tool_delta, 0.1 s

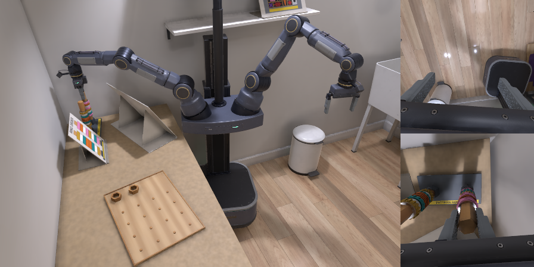R -716 726 1471, 0 100 -1, -30 1 95, 29. L 602 685 1128, 0 100 0, -100 0 -8, 110. Base. Camera 1730, -3 57 82, 100 5 0

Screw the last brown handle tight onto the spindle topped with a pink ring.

R500500499500500500515 L500500500 B500500500
